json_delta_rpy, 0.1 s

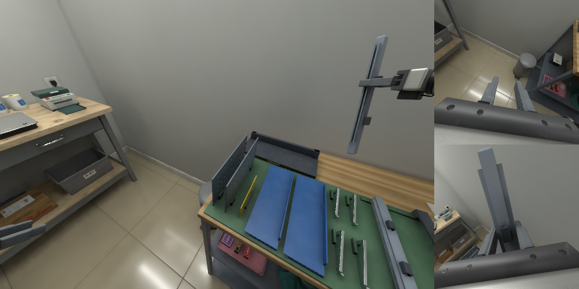R 485 -596 390, 95 17 -27, 13 -98 -15, 36. L 392 394 124, 67 -32 -67, -43 -90 0, 35. Base. Head -13 37. Camera 125 -20 507, 78 -18 -60, -23 -97 0

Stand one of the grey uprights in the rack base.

{"right": {"position": {"x": 14.5, "y": -3.1, "z": 10.4}, "rotation": {"roll": -1.1, "pitch": -5.0, "yaw": -1.5}, "grip": 0.00}}
